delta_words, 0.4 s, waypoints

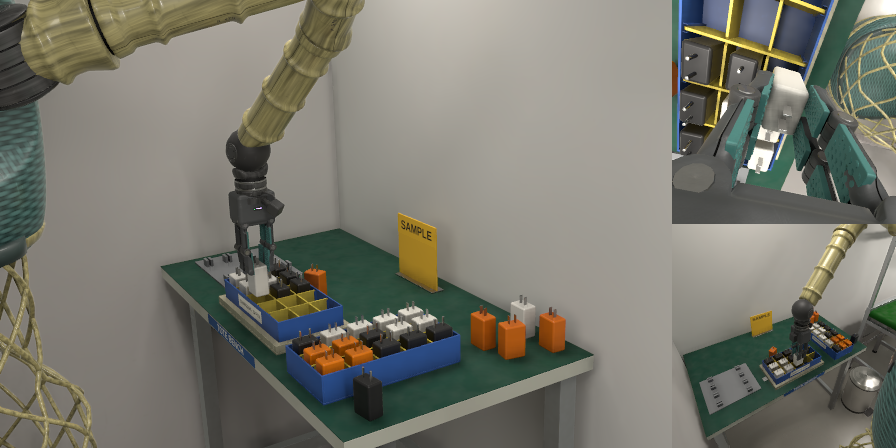R -189 537 1523, -1 100 -1, -88 -1 -48, 29. Base. Camera 674, -2 29 96, 100 5 0

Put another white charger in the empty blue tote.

R right 1 down 54 away 1 tipleft 1 close 12 B500500500
